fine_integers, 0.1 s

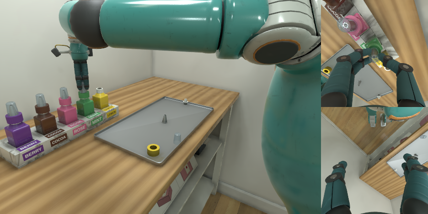R 292 -85 1161, 0 0 -100, 0 100 0, 126, tips 0 -75 146, 12 74 147, -12 74 147. L 498 571 954, 1 1 -100, 100 4 1, 13, tips 0 16 145, 12 -14 146, -12 -12 146. Base. Camera -245 528 1170, 87 -30 -39, -31 -95 3
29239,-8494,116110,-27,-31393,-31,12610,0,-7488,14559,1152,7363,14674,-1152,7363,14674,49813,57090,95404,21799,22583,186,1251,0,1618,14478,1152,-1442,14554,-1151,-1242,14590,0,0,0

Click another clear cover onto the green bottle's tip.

29330,-8356,116160,-23,-31393,-13,12610,0,-7487,14560,1151,7360,14675,-1152,7360,14675,49816,57081,93875,21841,22592,79,0,0,393,14008,1151,-488,14247,-1152,-301,14258,4,1,-1
